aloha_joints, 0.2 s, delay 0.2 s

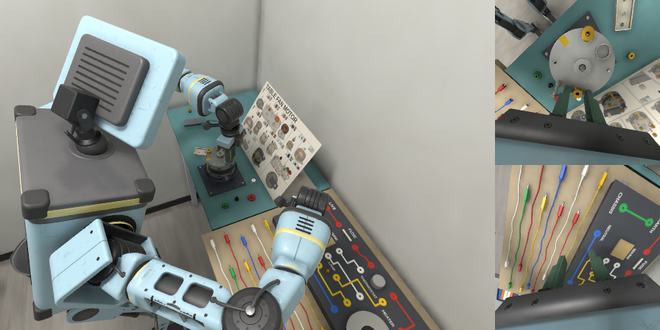R joints 139 58 -118 100 -77 84 -83, 496 -355 1012, -1 -1 -100, 86 52 -1, 42. L joints 123 22 -99 94 99 -84 15, 498 66 995, 0 -1 -100, 83 56 0, 27. Torso joints 440. Base. Camera 158 -608 1794, 35 56 -75, 87 -50 3
[2.144, 0.379, -1.724, 1.635, 1.729, -1.467, 0.257, 0.24, 2.426, 1.004, -2.054, 1.740, -1.348, 1.458, -1.450, 0.38, 0.440, 0.000, 0.000, 0.000]

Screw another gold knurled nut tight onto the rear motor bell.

[2.199, 0.371, -1.781, 1.637, 1.775, -1.425, 1.213, 0.24, 2.436, 1.007, -2.051, 1.742, -1.346, 1.465, -1.450, 0.38, 0.438, 0.000, 0.000, 0.000]
